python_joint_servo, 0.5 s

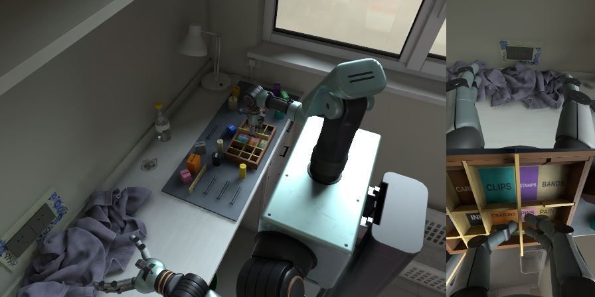R joints 6 47 71 41 -84 75, 406 -593 71, -6 -9 -99, 2 -100 9, 11, tips 0 -15 146, 12 14 147, -12 13 146. L joints -29 6 138 -3 -30 98, 481 246 315, 98 0 -19, 0 -100 0, 126, tips 0 75 145, 12 -74 147, -12 -74 147. Torso joints 810. Base. Camera 42 474 1210, 30 -60 -74, -90 -44 -1
right.servo_j([0.105, 0.820, 1.231, 0.716, -1.473, 1.317])
right.gripper.move(0.011)
right.move_thumb(0.000, -0.015, 0.146)
right.move_index(0.012, 0.014, 0.147)
right.move_middle(-0.012, 0.013, 0.146)
left.servo_j([-0.502, 0.099, 2.407, -0.053, -0.528, 1.713])
left.gripper.move(0.126)
left.move_thumb(0.000, 0.075, 0.145)
left.move_index(0.012, -0.074, 0.147)
left.move_middle(-0.012, -0.074, 0.147)
torso.move(0.810)
base.move(0.000, 0.000, 0.000)

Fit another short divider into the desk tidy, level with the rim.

right.servo_j([0.106, 0.821, 1.230, 0.719, -1.474, 1.316])
right.gripper.move(0.002)
right.move_thumb(0.000, -0.010, 0.146)
right.move_index(0.012, 0.009, 0.147)
right.move_middle(-0.012, 0.008, 0.146)
